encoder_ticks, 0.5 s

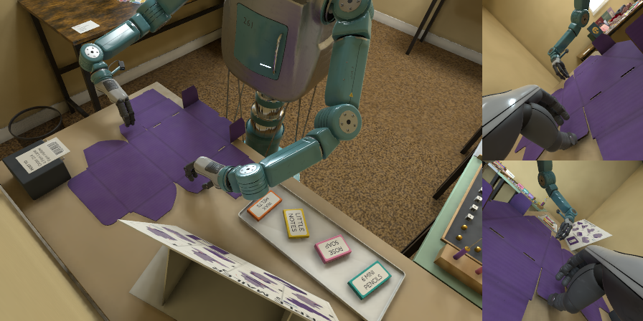R joints 45 31 -34 62 101 -70 -83, 536 -189 29, 7 36 -93, 17 91 37, 26, tips 15 24 125, 21 65 125, 4 65 125. L joints 48 30 -42 62 104 -66 -82, 539 150 28, 6 -36 -93, -15 92 -37, 25, tips 14 -25 125, 21 -65 125, 4 -65 125. Torso joints 312. Base. Camera 924 574 790, -52 -39 -76, -66 74 8
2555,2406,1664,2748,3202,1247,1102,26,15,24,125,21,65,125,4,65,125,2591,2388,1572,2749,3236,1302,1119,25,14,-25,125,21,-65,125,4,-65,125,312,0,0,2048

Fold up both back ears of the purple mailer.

2549,2419,1676,2813,3260,1259,1136,13,17,33,124,21,65,125,4,64,125,2590,2407,1588,2803,3297,1306,1139,11,16,-32,124,21,-65,125,4,-65,125,311,0,0,2048
